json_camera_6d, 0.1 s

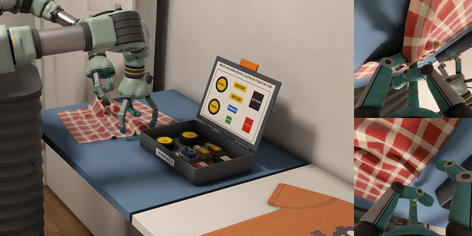R -133 15 1784, -6 93 36, 55 33 -76, 77, tips 0 28 102, 48 28 147, -48 28 147. L -230 -59 1933, 23 92 -30, 96 -17 21, 13, tips 0 -29 102, 8 -1 145, -6 -3 144. Base. Camera 1494, 6 -93 -37
{"right": {"position": [-0.133, 0.015, 1.784], "rotation": [0.831, -0.159, 0.534, 0.554, 0.333, -0.763], "gripper": 0.077, "thumb": [0.000, 0.028, 0.102], "index": [0.048, 0.028, 0.147], "middle": [-0.048, 0.028, 0.147]}, "left": {"position": [-0.230, -0.059, 1.933], "rotation": [-0.146, 0.340, 0.929, 0.961, -0.173, 0.215], "gripper": 0.013, "thumb": [0.000, -0.029, 0.102], "index": [0.008, -0.001, 0.145], "middle": [-0.006, -0.003, 0.144]}, "base": [0.000, 0.000, 0.000]}

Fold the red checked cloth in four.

{"right": {"position": [-0.142, 0.015, 1.803], "rotation": [0.867, -0.133, 0.480, 0.495, 0.343, -0.799], "gripper": 0.077, "thumb": [0.000, 0.028, 0.102], "index": [0.049, 0.028, 0.147], "middle": [-0.049, 0.028, 0.146]}, "left": {"position": [-0.230, -0.059, 1.933], "rotation": [-0.146, 0.340, 0.929, 0.961, -0.173, 0.215], "gripper": 0.000, "thumb": [0.000, -0.027, 0.100], "index": [0.003, -0.002, 0.144], "middle": [-0.001, -0.001, 0.142]}, "base": [0.000, 0.000, 0.000]}
